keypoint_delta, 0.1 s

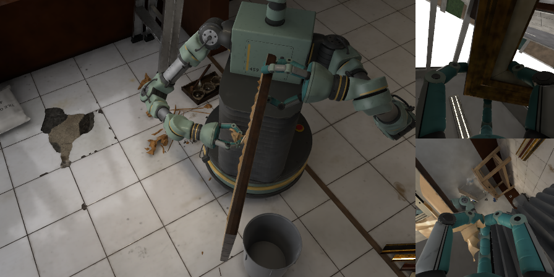R 107 1045 755, 96 0 -27, 25 38 89, 0, tips 0 -9 134, 5 3 134, -5 4 134. L 131 607 634, -97 -2 26, -16 82 -55, 76, tips 0 54 146, 38 -18 146, -40 -15 145. Camera 1713, -1 81 59, 100 1 0

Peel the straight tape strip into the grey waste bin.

R501553501495491478507511521t500522481i473484468m524484471 L506483501501483503497514494t500458489i456522477m547519477
